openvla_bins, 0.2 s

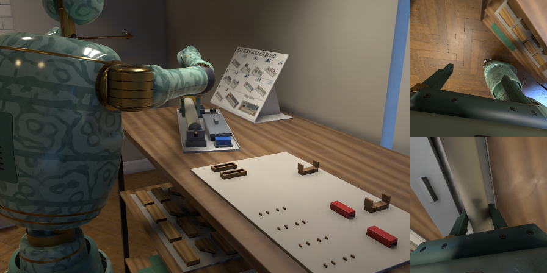R -55 -88 1573, 1 95 30, -100 4 -9, 45. L -534 -154 1568, 1 95 30, 81 17 -56, 110. Base. Camera 442, -1 -95 -30

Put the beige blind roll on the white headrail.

128 132 130 128 128 128 78 128 128 128 128 128 128 255 128 128 128
